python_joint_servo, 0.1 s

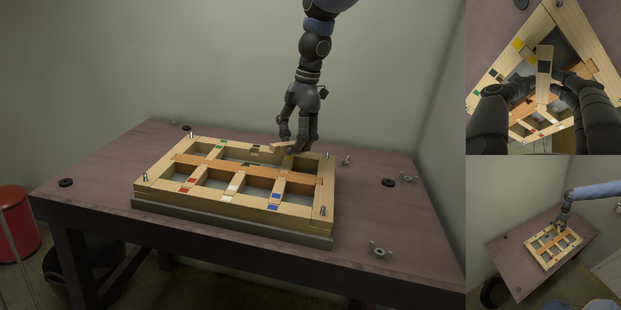R joints 96 65 -121 100 -61 3 -98, 679 -516 135, 0 11 -99, -74 -66 -7, 21, tips 0 -22 175, 15 22 178, -15 22 177. Torso joints 910. Base. Camera -142 -558 499, 87 22 -45, 26 -97 3
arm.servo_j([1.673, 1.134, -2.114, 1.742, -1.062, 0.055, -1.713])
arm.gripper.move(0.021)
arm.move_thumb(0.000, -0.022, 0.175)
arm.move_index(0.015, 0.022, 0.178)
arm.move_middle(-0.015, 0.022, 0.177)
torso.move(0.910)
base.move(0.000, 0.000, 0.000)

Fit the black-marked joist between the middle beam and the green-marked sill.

arm.servo_j([1.670, 1.120, -2.115, 1.758, -1.036, 0.065, -1.853])
arm.gripper.move(0.006)
arm.move_thumb(0.000, 0.002, 0.165)
arm.move_index(0.015, -0.001, 0.169)
arm.move_middle(-0.015, -0.001, 0.167)
